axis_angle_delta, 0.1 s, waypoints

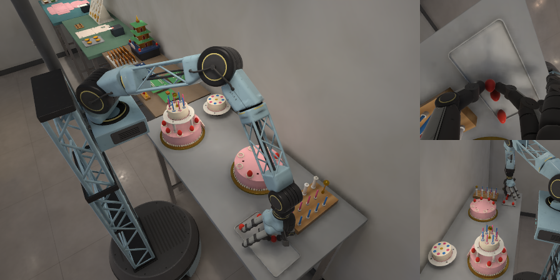R 423 -647 46, -3 2 -100, -87 50 4, 20, tips 0 -22 176, 30 117 163, 0 21 178, -30 115 164. Camera 21 -992 1075, 32 65 -69, 86 -50 -8

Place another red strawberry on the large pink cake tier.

position: 1.1 1.6 4.2; gripper: 0.5; thumb: 0.0 0.4 -0.1; index: 0.0 -0.3 0.2; middle: 0.0 -0.7 -0.2; ring: 0.0 -0.4 0.3
